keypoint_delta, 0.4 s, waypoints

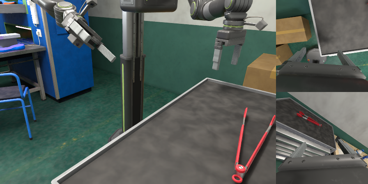R -103 116 544, 62 36 -70, -42 -60 -68, 110. L 327 201 710, 0 100 0, -81 0 -59, 110. Camera 394, 1 41 91, 100 -2 0

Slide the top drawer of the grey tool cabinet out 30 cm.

R500576504535443497483505493 L501500500499500500499500500
